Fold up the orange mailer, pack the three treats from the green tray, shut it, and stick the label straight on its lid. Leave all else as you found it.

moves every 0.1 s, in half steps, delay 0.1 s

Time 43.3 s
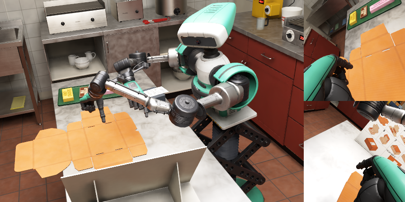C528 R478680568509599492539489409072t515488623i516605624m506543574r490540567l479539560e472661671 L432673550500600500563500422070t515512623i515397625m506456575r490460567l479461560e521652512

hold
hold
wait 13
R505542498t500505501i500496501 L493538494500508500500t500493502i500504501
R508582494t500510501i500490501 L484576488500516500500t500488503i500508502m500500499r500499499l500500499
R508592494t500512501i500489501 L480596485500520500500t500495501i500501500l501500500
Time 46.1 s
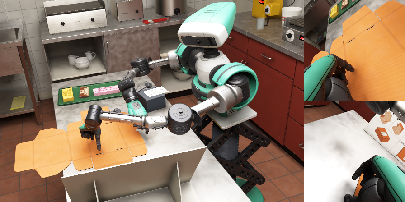C528 R480704567509599492540489409020t515522624i515571625m506543574r490540567l479539560e475671673 L427705547500600500547500412054t515500625i515405626m506456574r490460565l478461559e518665519

Rt500501500i500499500 L500500500
Rt500506499i500494499 Li500499500
Rt500499500i500502500
Rl500500501
Ri500503501
hold
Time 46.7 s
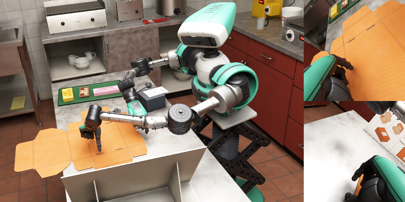C528 R480704566509599492540489409017t515525624i516570625m506543574r490540566l478539560e475671673 L427705547500600500547500412061t515505624i515401625m506457575r490460566l478461559e518665519

hold
L498502501
L498508501
L500512500
L502514499
L502514499
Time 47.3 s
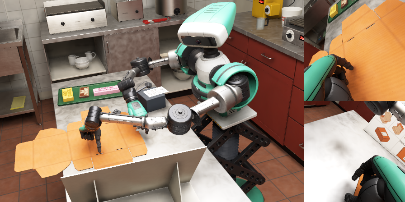C528 R480704567509599492540489409018t515524624i515570626m506543574r490540566l478539560e475671673 L427707547500600500547500412061t515505624i515401625m506457575r490460566l478461559e518665519

L502516499
L500522500
L500528500
L501534497t501499500
L501536497t502498500
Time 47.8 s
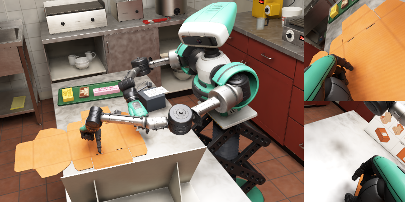C528 R480704567509599492540489409018t515524624i515570626m506543574r490540566l478539560e475671673 L427707547498600500547501412062t514506624i514403625m506457575r490460566l478461559e518666519

L500538496i501499501
hold
Lt503497501i501498500
hold
hold
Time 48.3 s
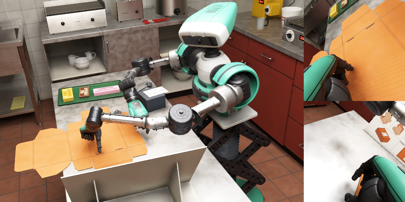C528 R480704567509599492540489409018t515524624i515570626m506543574r490540566l478539560e475671673 L427707547498600500547501412062t514507624i514403626m506457575r490460566l478461559e518666520

R495504498 L500540496t502493502i501498500m500500499r500500499
R495508498 Lt502489502i501503501m500500497r500500498l501500498
R495510498 Lt502484503i501508502r500500497
R495512498 Lt502480502i501513502m500500497r500500497l501499497
R495512498 Lt502480502i501514502m500500497r500500497
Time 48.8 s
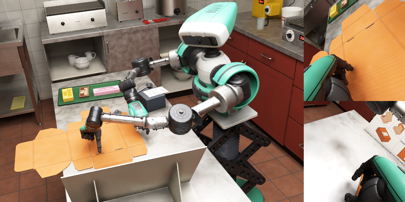C528 R480705567508599492540489409018t515524624i515570626m506543574r490540566l478539560e475672673 L427707547498600500547501412061t514506624i514403626m506456572r490460564l479461558e518666520

R495512498 Lt502478502i501516502m500500497r500500497l501500498
R495512498 Lm500500497r500500497l500500498
R493512499 Lt502479502i501515502m500500497l500500498
R495504498 Lt502483502i502511502m501500497r500499497l500500498
R495502498t500499501 Lt502485502m501500497l500499498
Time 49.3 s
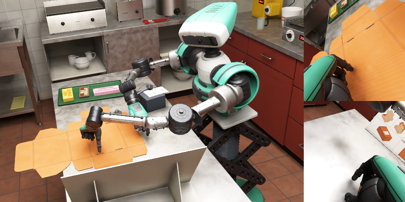C528 R480707567508599492540489409017t515525624i515570626m506543574r490540566l478539560e475673673 L427707547498600500547501412059t514504624i514404626m506456567r490460560l479460554e518666520

Rt500498501 Lm500500497r500499497l500499498
Li501510502l500499498
hold
Lm500499499r500499499l500499499
R493504499 Lt501484502i501512502
R490504498t500498501 Lt501481501i501514502r500498499
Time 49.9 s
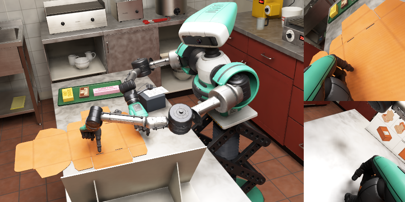C528 R481707567508599492540489409017t515524624i515570626m506543574r490540566l478539560e475672673 L427707547498600500547500412058t514503625i514404627m506456564r490459557l478459551e518666520

R485504496
R484506494 Lt502480501i502515502
R484506494t498497500
R482506495 Lt502482502i502514502
R482506493 Lt502484502i502512502
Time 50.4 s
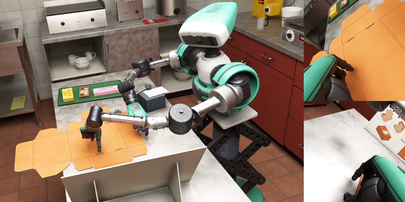C528 R479707566508599492540490409018t517524625i515570626m506543574r490540566l478539560e475673672 L427707547498600500547501412059t514503625i514404626m506455563r490457556l478458551e518666520

R484508494t497498500 Lt501486502i501510502
R484508494 Lt501487502i501509502
R482508495t496498500 Lt501486502
R482508493 Lt502482501i502513502
R482508493 L499544494t502479501i502516502
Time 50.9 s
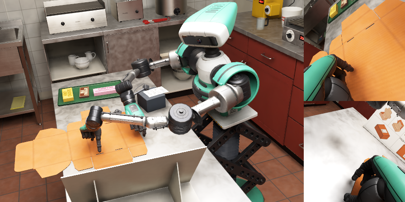C528 R476707566508599492539490409018t516524625i515570626m506543574r490540566l478539560e475673671 L427707547498600499548500412058t513503625i514405627m506455563r490457556l478458551e518666520

R482508493t494498500 Lt502478501i502517502
R497506497
Rt490498499
R495506498t491499499
hold
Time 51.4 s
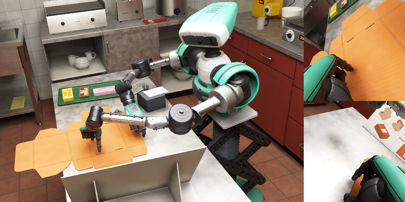C528 R476707565508599493539490409019t516523625i515570626m506543574r490540566l478539560e475673670 L427707547498600500548501412058t513503625i514405627m506455563r490457556l478458551e518666520

hold
Rt492500500
R489506496 Lt502482502i502513502
R488506497 Lt502484502i502511502
R487506495505498502500 Lt502485502i502510502
R490506491518494507500 Lt502486501i501509501
R491504489527492512500t491499499 Lt502482502i501513502
R491500489531492515500 Lt502480502i502514502
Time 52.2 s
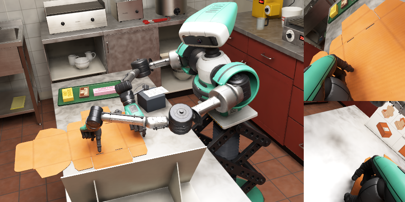C528 R476707566507600498541496409018t516524624i515570626m506543574r490540566l478539560e474671668 L427707547498600500548500412058t513503625i514406627m506455563r490457556l478458551e518666520

R490500491531492515500
R490502491531492515500t490499499
R490504493525498513500 Lt502478501i502514501
R489506494514508511500t489498499 Lt502477501i502515501
R485506496505516511500i499499500
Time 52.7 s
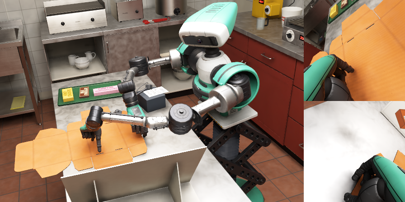C528 R476706565494597524544524413018t516524624i515570626m506543574r490540566l478539560e472663655 L427707548498600500548501412057t513504625i514408627m506455563r490457556l478458551e518666520

R481506497502520510500
R483506496497522508500t490498500e497486512 Lt502481501i502510501
R488502497493526510500e498488525 L499548492t502484501i502507501
R489496500483522512500t490497500i499502500e499496538 Lt502487501i502504501
R487490501475510513500t494497500i499503500 Lt501489501i501502500
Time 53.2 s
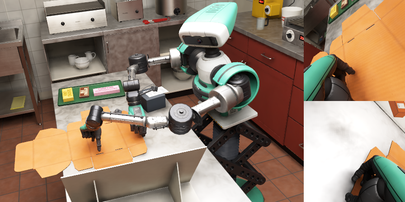C528 R476706565491597525525526407015t513525624i515568625m506543574r490540566l478539560e472660657 L427707548498600500548501412049t514498625i514413628m506455563r490457556l478458551e518666520

R487484499474502516500t505500501 Lt501492501i501501500
R483480496479498522500t508500501 Lt501493501i501500500
R477476493484498529500t508501501i498503500 Lt501494501
R468472488488498532500t508501500
R458470484490498526500t509501500 Lt502493500i501501500
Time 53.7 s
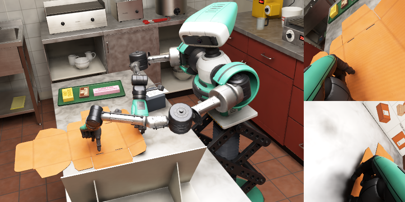C528 R475702565474596508520513403018t509523624i517569625m506543574r490540566l478539560e472660666 L427707548498600499548500412048t513497626i514412628m506455563r490457556l478458551e518666520

R444474481492500517500t509501500 L499548492t502492500i501502500
R435484481487498506500t508502500i496504500 Lt503491501i502503501
R430498485477492497500t504505500i497501500l501500499 Lt504492501i502502500
R421512484478492494500t504511499i498496499m500500498r500500498l501500498 Lt505496501i503499500
R409522477489496494500t504517497i499490497m500500497r500500497l501500497e500514500 L497550493t506498501i503499500
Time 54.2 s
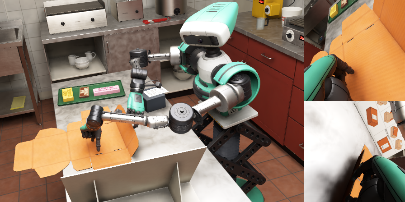C528 R467691561462592496524506403020t512520624i517567625m506543574r490540566l478539560e472657668 L427707547498600499548500412048t509496625i512411628m506455563r490457556l478458551e518666520

R404538470500498496500t505521496i501483495r500500497 L495550493t506498501i503498500
R409556466505496496500t507519497i501489497m500500497r500500497l501500497
R423544468501496497500t502491503i498511503m500500502r500500502l500500502 Lt505495501i502498500
R443532479500496500500t498482504i498516504r500500502l500500502 Lt504493501i501500500
R462526488501496502500t497479504i498518504m500500502l500500503 L501548493t503493501
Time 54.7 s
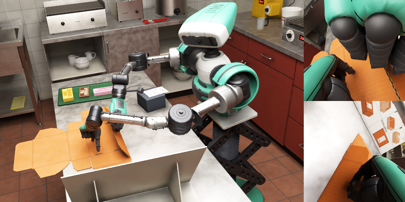C528 R448696556463593494527505404000t518538621i517555621m506543570r490540562l479539556e472659662 L426707548498600500547501412048t512497625i515413628m506455563r490457556l478458551e518666520

R477518493t497486502i498515503m500500502r500500502 L501546493
Rt496487501i498517503l500500501 L499546492
Rt495488501i497518503
Ri497518503 L499548492t505493501i502501500
Rt496494501i497519503 Li502502500
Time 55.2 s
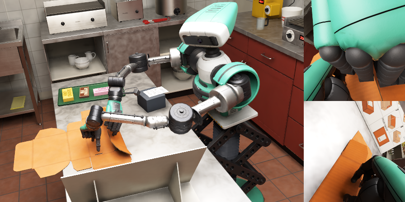C528 R445697555462592494529505404018t517520625i517563624m506543574r490540566l479539559e472660660 L427707548498600499548500412048t510497625i513412628m506455563r490457556l478458551e518666520

R500510500501502493500t496497500i496520502 Lt505492501
R528494509500504485500t497499500i496521502
R554486518499506478500t500505499i497518501
R562486527498504475500t502507499i499507500e502496539
R555494531496508471500t502499499i500508498
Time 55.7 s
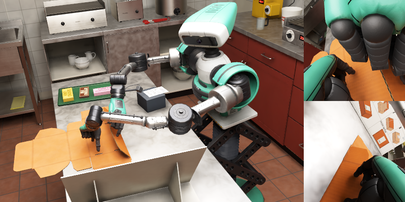C528 R452695557470595494527502404032t512516625i513583626m506543574r490540566l479539560e472660663 L426707548498600500547501412048t512498625i515413628m506455563r490457556l478458551e518666520

R535500535492514471500i501505499 L501546493
R518504536488522473500t501496500i501501499
R506502539488524473500i502491500
R496500541488524477500i501489500
R490496546487526481500i501491500
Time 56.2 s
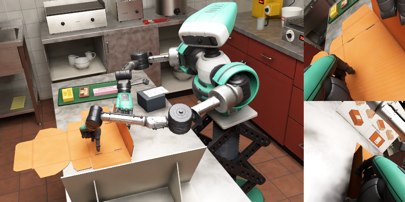C528 R462694567492599487512488401034t515516624i514587625m506543574r490540566l479539560e474663677 L427707548498600500547501412048t512497625i514413628m506455563r490457556l478458551e518666520

R485494550485528487500
R480490555485532496500
R475488557485534500500
R473486558484532503500
R473486558484532503500
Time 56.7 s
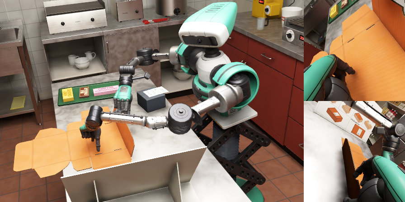C528 R459691581495596474484474405030t515516624i515578625m506543574r490540566l479539560e482665697 L427707548498600500547501412048t511497625i514413628m506455563r490457556l478458551e518666520

R474486560486532502500e549484568
R478490545489526500500e540486550
R487496519e519494522
Re502496505
R493506494500500500500
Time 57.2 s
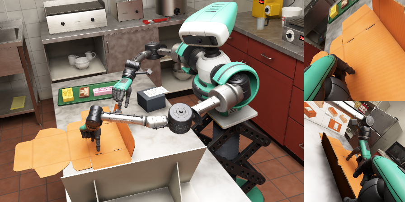C528 R455687593486593465463462415030t515516624i515578625m506543574r490540566l479539560e492662711 L427707548498600500547501412048t511497625i514413628m506455563r490457556l478458551e518666520

hold
R495504498
R487504515502506505500
R475504542503514516500
R465510559502520525500
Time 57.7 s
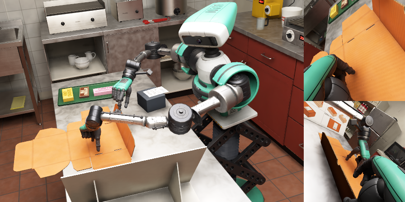C528 R454687594483592466463462416030t515516624i515578625m506543574r490540566l479539560e493661712 L427707548498600500547501412048t511497625i514413628m506455563r490457556l478458551e518666520

R463516560501522528500
R467530545503518521500
R467546525
R467562510504502500500
R470572500505502496500
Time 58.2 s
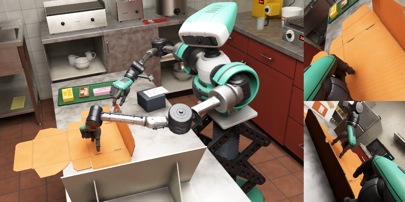C528 R446692608461587471458455421030t515516624i515578625m506543574r490540566l479539560e502661720 L427707548498600500547501412048t511497625i514413628m506455563r490457556l478458551e518666520

R466560491507500490500
R453534483511498480500
R451510478510490478500
R456500475508478488500
R464494477505468498500
